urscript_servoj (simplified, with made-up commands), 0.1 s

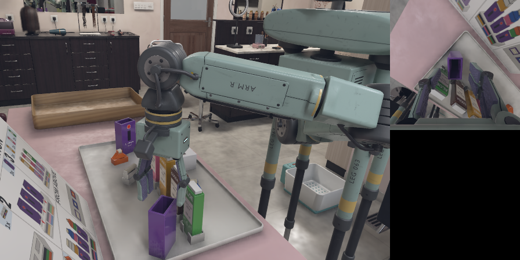R joints -54 113 76 103 64 97 -82, 683 -23 998, 0 0 -100, 47 -88 0, 62. Torso joints 618. Base. Camera 978 371 1343, -63 -67 -40, -74 67 5
servoj([-0.9423, 1.9721, 1.3344, 1.8030, 1.1225, 1.6902, -1.4228])
rq_move(124)
set_torso([0.618])
set_base([0.000, 0.000, 0.0000])

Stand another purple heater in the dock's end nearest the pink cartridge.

servoj([-0.9459, 1.9553, 1.3545, 1.8254, 1.1420, 1.6685, -1.4288])
